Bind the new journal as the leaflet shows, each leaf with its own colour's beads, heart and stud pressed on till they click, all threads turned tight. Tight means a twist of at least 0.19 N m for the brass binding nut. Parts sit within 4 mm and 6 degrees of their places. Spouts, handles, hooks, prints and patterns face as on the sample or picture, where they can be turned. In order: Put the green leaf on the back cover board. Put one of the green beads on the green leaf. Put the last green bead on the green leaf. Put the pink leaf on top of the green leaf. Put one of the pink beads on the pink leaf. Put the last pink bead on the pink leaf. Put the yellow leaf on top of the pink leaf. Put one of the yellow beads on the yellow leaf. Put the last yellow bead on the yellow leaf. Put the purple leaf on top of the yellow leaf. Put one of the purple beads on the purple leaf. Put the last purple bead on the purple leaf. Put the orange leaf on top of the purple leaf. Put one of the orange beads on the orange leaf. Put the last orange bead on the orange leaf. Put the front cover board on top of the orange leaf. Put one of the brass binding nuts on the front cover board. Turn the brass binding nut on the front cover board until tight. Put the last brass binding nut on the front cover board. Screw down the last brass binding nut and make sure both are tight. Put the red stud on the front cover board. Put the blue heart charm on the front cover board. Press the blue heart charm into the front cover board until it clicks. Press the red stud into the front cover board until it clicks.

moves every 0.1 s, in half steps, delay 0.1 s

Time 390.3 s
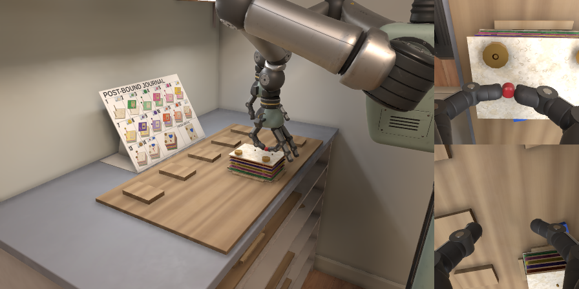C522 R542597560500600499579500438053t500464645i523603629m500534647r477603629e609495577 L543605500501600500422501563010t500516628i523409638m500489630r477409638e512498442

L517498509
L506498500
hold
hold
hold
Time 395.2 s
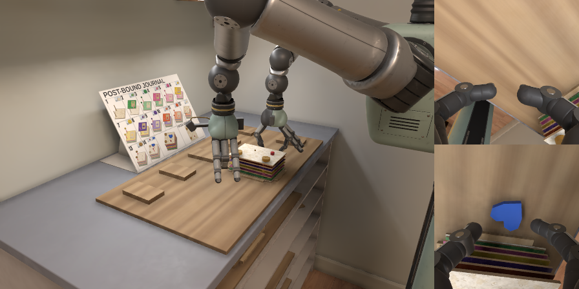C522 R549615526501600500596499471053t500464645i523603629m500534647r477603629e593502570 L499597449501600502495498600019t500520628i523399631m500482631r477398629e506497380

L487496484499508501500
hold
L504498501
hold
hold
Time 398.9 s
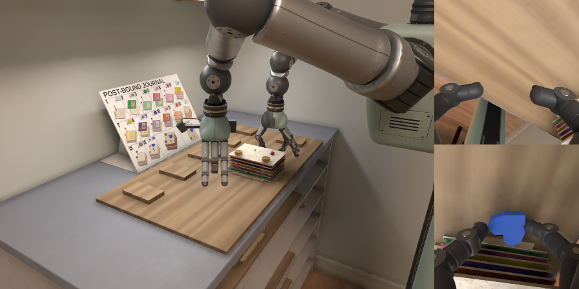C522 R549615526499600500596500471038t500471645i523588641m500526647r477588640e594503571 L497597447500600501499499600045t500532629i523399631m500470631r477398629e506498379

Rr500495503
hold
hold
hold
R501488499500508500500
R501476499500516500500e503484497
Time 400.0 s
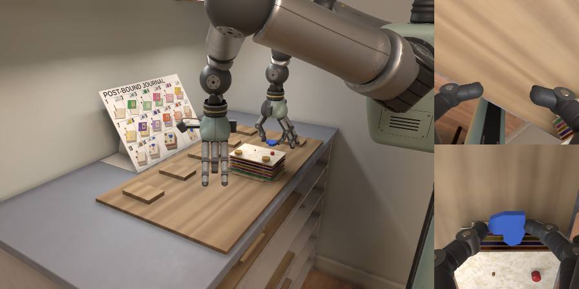C522 R547604524500600500583500444038t500471645i523586641m500526647r477582643e595497569 L497597447500600501499499600045t500532629i523399631m500470631r477398629e506497379

R480476483501534501500
R477482480499534501500
R476484479500534500500
R472488477501534501500
R469490474501536501500e469500472
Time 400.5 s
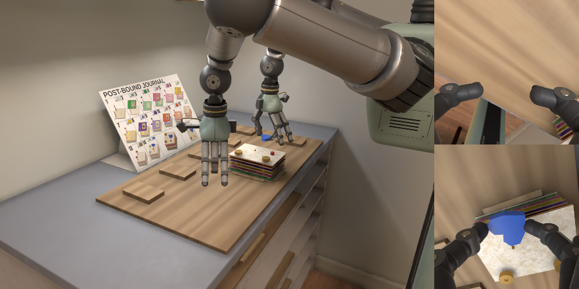C522 R541599519499600501563501423038t500471645i523586641m500526647r477582643e589497565 L497597447500600501499499600045t500532629i523399631m500470631r477398629e506497379

R466494472500536500500e466502469
R463496472500534500500
R465496473501532501500
R469498474500530503500
R476498479499522501500
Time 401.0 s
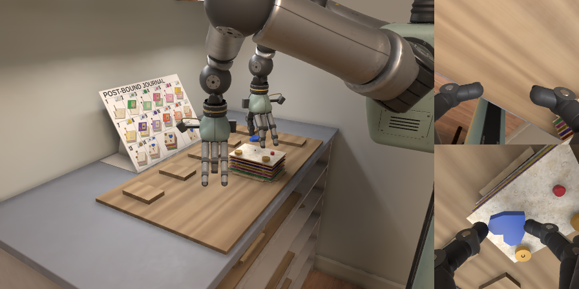C522 R530598512499600502535502406038t500471645i523586641m500526647r477582643e581498556 L497597447500600501499499600045t500532629i523399631m500470631r477398629e506497379

R484498487500514500500
R494498494501508501500
hold
hold
hold
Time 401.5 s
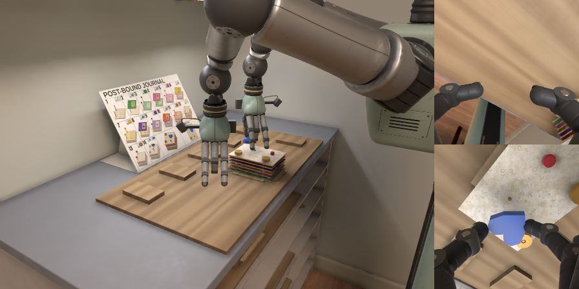C522 R527598509499600502525502403038t500471645i523586641m500526647r477582643e579499554 L497597447500600501499499600045t500532629i523399631m500470631r477398629e506497379

hold
R517508503
R527518504
R525520506
R517514503
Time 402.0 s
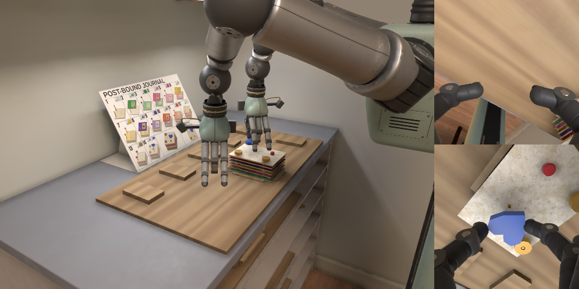C522 R530601509499600502526502403038t500471645i523586641m500526647r477582643e580500556 L497597447500600501499499600045t500532629i523399631m500470631r477398629e506498379

R510510501
R507510501
R506510500
R506512500
R504512501
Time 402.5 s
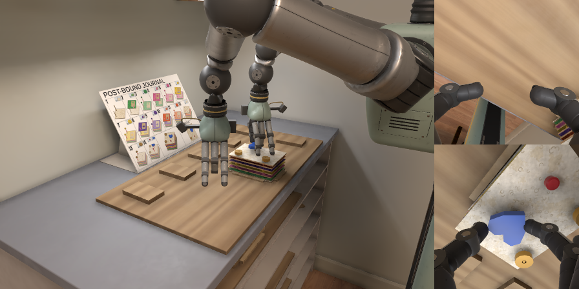C522 R532604510499600502526502403038t500471645i523586641m500526647r477582643e580502557 L497597447500600501499499600045t500532629i523399631m500470631r477398629e506498379

R501510501
R501506501500500500500
R503500500
hold
hold
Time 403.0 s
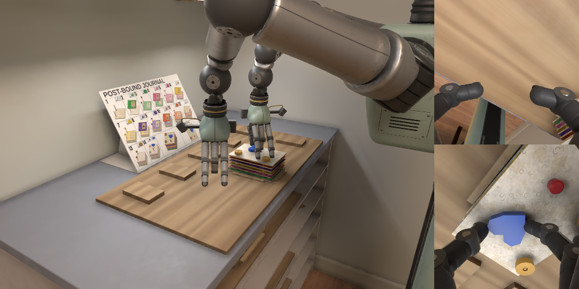C522 R532606510499600502526502403038t500471645i523586641m500526647r477582643e579503557 L497597447500600501499499600045t500532629i523399631m500470631r477398629e506498379

hold
Rt500504499m500495499
Rt500501500m500499500
R503498500500502500500t500499500m500501500
hold
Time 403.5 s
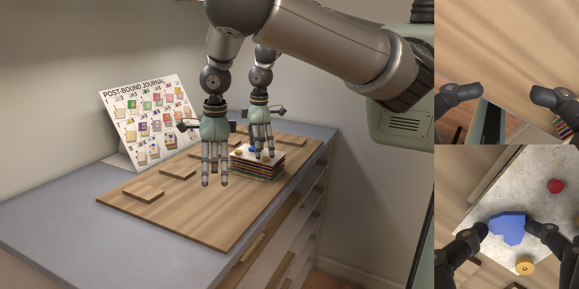C522 R532606510499600502525502403039t500470645i523586641m500527647r477582643e579503557 L497597447500600501499499600045t500532629i523399631m500470631r477398629e506497379

R503492500t500499500m500501500
R503486500t500498500
R503482500t500497500m500502500
R504484501
R504490501t500499500i500507496m500502500r500508495e501490496
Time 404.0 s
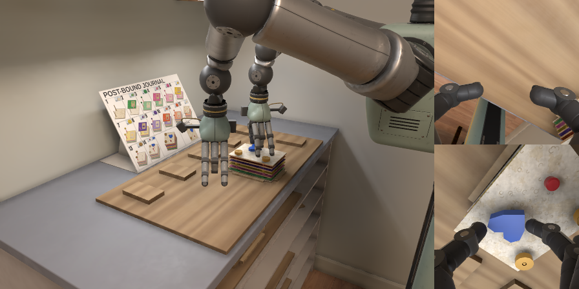C522 R532603510499600502525502403043t500468645i523586641m500529647r477582643e580502557 L497597447500600501499499600045t500532629i523399631m500470631r477398629e506497379

Ri500510493r500513492
R503498500i500510493r500513491
Ri500508493r500512491
Rt500502500i500508493m500497500r500509492
Rt500505500m500494500
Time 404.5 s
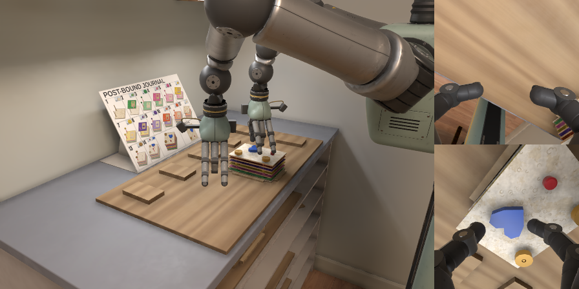C522 R532603510500600502525502403045t500467645i523597634m500530647r477598633e580501557 L497597447500600501499499600045t500532629i523399631m500470631r477398629e506498379

Rt500505500
R501500499t500505500m500494500r500502499
Rt500505500m500494500
Rt500505500m500494500
R503498500t500505500m500494500
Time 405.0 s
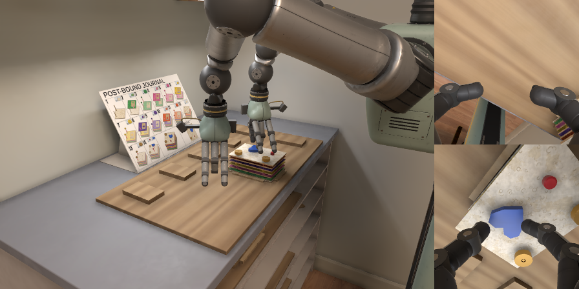C522 R532603510500600502525502403030t500474645i523602629m500522647r477603628e580501556 L497597447500600501499499600045t500532629i523399631m500470631r477398629e506498379

Rt500505500m500494500
R501498499t500505500m500494500
Rt500505500m500494500
Rt500505500m500494500
R504500499t500505500
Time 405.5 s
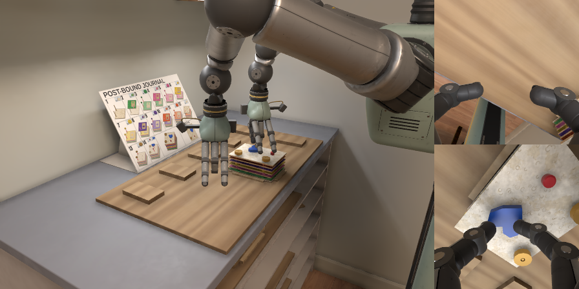C522 R532603509500600502525502403015t500481645i523602629m500513647r477603629e580501556 L497597447500600501499499600045t500532629i523399631m500470631r477398629e506498379

Rt500505500
R501498499t500505500
R501498499t500501500m500498499
Rt500504498i500499501m500492496r500498502
R503500500t500502500i500501500m500500499r500499500
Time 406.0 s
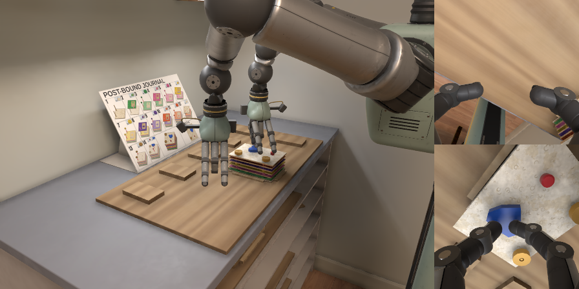C522 R532603509500600502525502403004t500486645i523602629m500508646r477603629e579501556 L497597447500600501499499600045t500532629i523399631m500470631r477398629e506498379

R503506500t500502499m500498499
R503514500t500506498i500496503m500493497r500498501
R503518500t500511496i500494505m500484493r500497502
R503518500t500512495i500493506m500483492r500496503
R504524499t500510496i500495504m500487494r500496503
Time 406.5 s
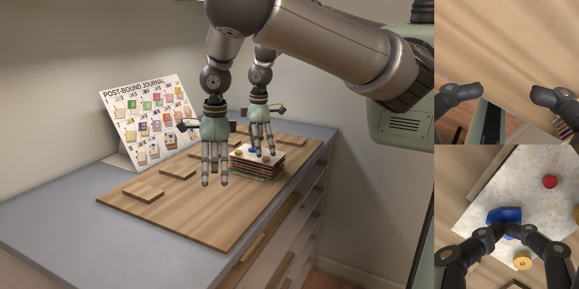C522 R531605509499600503524503403000t500490643i523596635m500503644r477595636e579502556 L497597447500600501499499600045t500532629i523399631m500470631r477398629e506498379

R504530496t500498502i500508493m500507503r500510492
R504530496t500496503i500508493m500508503
R504530496t500496502i500508493m500503501r500510492
Rt500501500i500503497m500495498r500502498
Rt500508497i500499500m500486493r500497502
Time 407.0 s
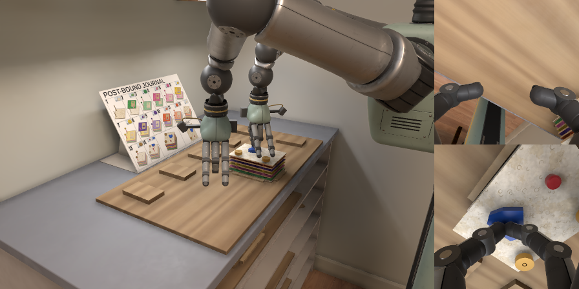C522 R531605509499600504524504403000t500490642i523598633m500504643r477601631e578503555 L498597447500600501499499600045t500532629i523399631m500470631r477398629e506498379

Rt500516494i500497502m500476486r500494505
R504530496t500523488i500496503m500467476r500494505
R506534494t500523488i500497502m500466475r500494505
R506536494m500467476r500494505
Rt500522489i500499500
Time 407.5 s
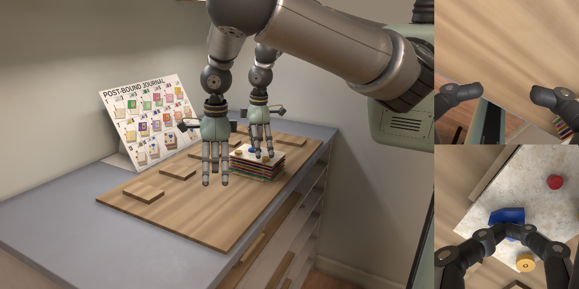C522 R531606510498600504524504403000t500492640i523589640m500502642r477593638e578503555 L498597447500600501499499600045t500532629i523399631m500470631r477398629e506498379

R504536493m500466475r500497502
Rt500523488r500497502
Ri500501499r500497502
hold
R504526493t500519491i500504498m500471480r500501499
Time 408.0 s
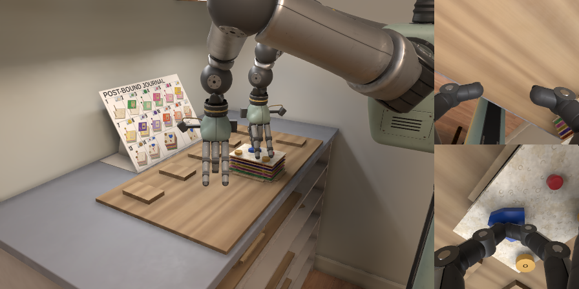C522 R531606510499600504524504403000t500492640i523587641m500502642r477588641e578503555 L498597447500600501499499600045t500532629i523399631m500470631r477398629e506498379

R504510493t500507499i500512491m500489495r500507495
R504496493t500495504i500514490m500508503r500508494
R506480494t500492504i500510492m500513504r500510493
R511472492i500505496r500509493
R523474489i500505495r500507494
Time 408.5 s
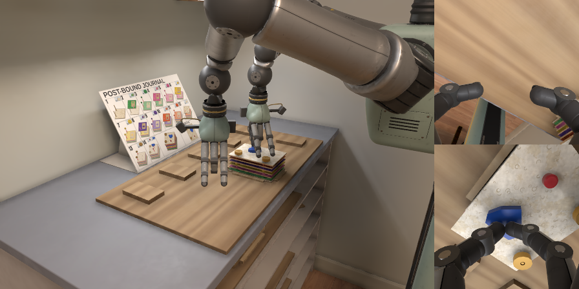C522 R532602508500600503525503403009t500486644i523598633m500512646r477598633e579501556 L497597447501600501499499600045t500532629i523399631m500470631r477398629e506498379

R538484479e507484501
R551494469
R554500466i500502498r500503497
R548502472
R531502483
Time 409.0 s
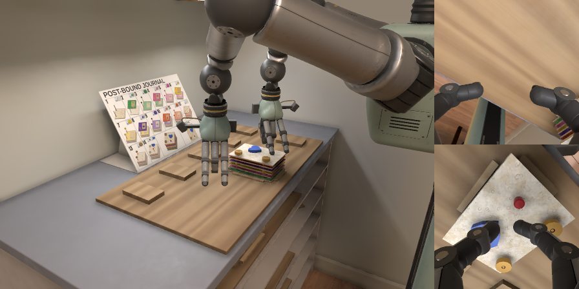C522 R543600502499600503525503403014t500483645i523602629m500515647r477599632e581499556 L497597447500600501499499600045t500532629i523399631m500470631r477398629e506497379

hold
hold
hold
hold
R503502500t500502500m500498500r500503497
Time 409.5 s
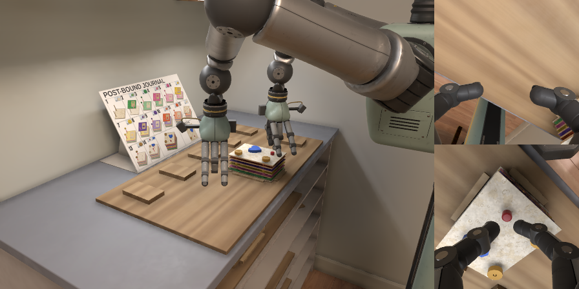C522 R545601500500600502525502403014t500483645i523602629m500515647r477600632e581499556 L497597447500600501499499600045t500532629i523399631m500470631r477398629e506497379

R504506499t500504500m500495500
R503508500t500504500
R503508500t500501500m500499500
R503508500t500508497i500499501m500488495r500502498
R503510500t500501500i500501500m500499500r500503497
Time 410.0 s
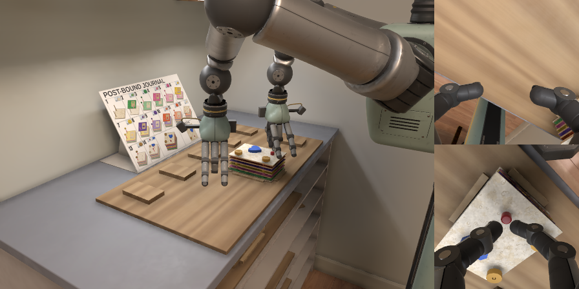C522 R545603500500600502525502403005t500487644i523602629m500509646r477599632e580501556 L497597447500600501499499600045t500532629i523399631m500470631r477398629e506498379

R503514500t500503499i500500501m500495498
R503518500t500509496i500496503m500487494r500501499
R503520500t500498501i500499500m500502501r500504496
R503520503t500503499i500499501m500495498r500503497
R503528503t500503499i500501500m500493498r500501499
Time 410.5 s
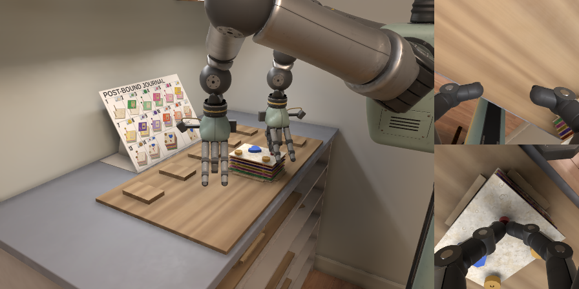C522 R545606500499600502525503403000t500490643i523598633m500507645r477598634e579503556 L497597447500600501499499600045t500532629i523399631m500470631r477398629e506497379

R503532503t500502500m500495499
R503532503i500499500r500501499
Ri500497502
hold
Rr500504497
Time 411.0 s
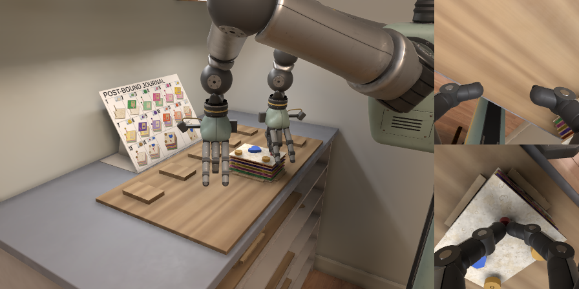C522 R545606500499600503525503403000t500491642i523597634m500507644r477595636e579503556 L498597447500600501499499600045t500532629i523399631m500470631r477398629e506498379

R504532501
R504536501
R504540501i500501500
hold
R503540503
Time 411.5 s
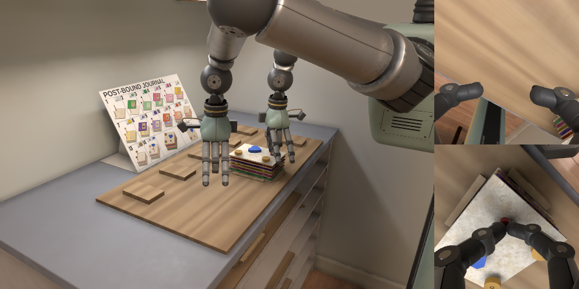C522 R545606500498600503525503403000t500490642i523597634m500507644r477598633e578504556 L498597447500600501499499600045t500532629i523399631m500470631r477398629e506498379

Ri500502498
hold
R504538501t500501501m500495500
R504524501t500495503i500504497m500502502r500501499
R504510501t500483503m500515503r500503497
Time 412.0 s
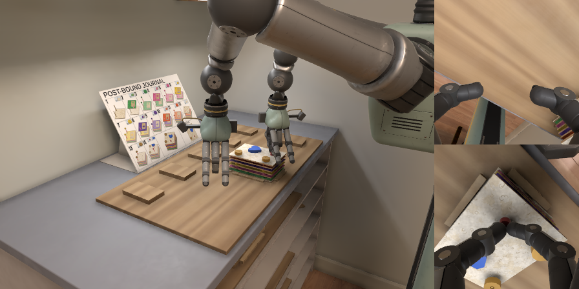C522 R545606500499600503525503403000t500490641i523596635m500507643r477599633e579504556 L498597447500600501499499600045t500532629i523399631m500470631r477398629e506498379

R504494501t500476503m500525503r500504496
R504476501t500475503i500504496m500527503r500504496e507480499
R506452500i500504496m500516501
R508440500t500492500m500506500
R517434506t500497500e528452506
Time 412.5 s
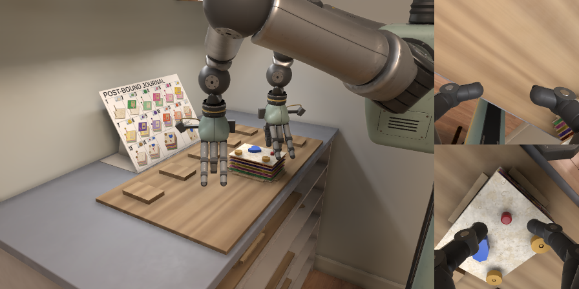C522 R545598500499600502525503403050t500466645i523598633m500533647r477598633e581498557 L497597447500600501499499600045t500532629i523399631m500470631r477398629e506498379

R524428513e542432503
R532432521e551438511
R540440523e552460521
R535454519e542476520
R525470514e528486514
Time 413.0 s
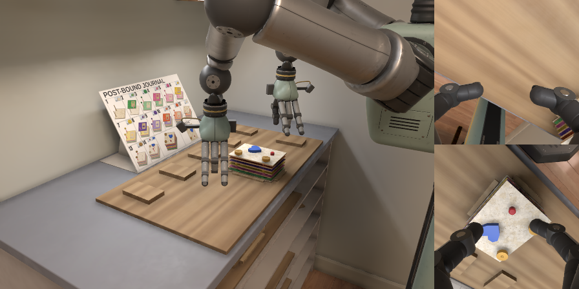C522 R553581505499600502525502403050t500465645i523598633m500533647r477598633e594484561 L497597447500600501499499600045t500532629i523399631m500470631r477398629e506498379

R514486509
hold
hold
hold
hold
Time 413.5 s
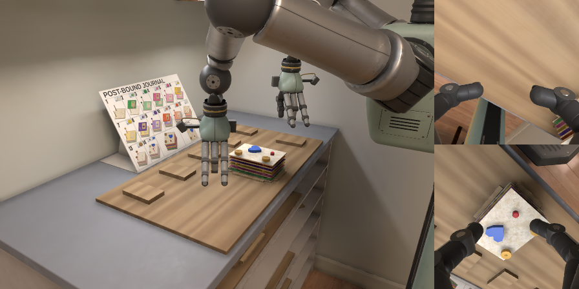C522 R555580506500600502525503403050t500465645i523598633m500533647r477598633e596483561 L497597447501600501499499600045t500532629i523399631m500470631r477398629e506498379

hold
hold
hold
R503500500
hold
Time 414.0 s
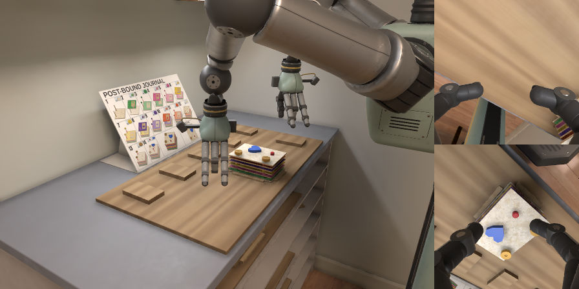C522 R555580506500600502525502403050t500465645i523598633m500533647r477598633e596483561 L497597447500600501499499600045t500532629i523399631m500470631r477398629e506498379

hold
hold
hold
hold
hold
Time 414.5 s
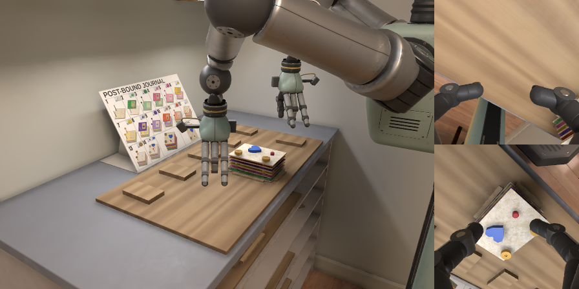C522 R555580506500600502525502403050t500465645i523598633m500533647r477598633e596483561 L497597447500600501499499600045t500532629i523399631m500470631r477398629e506498379

done
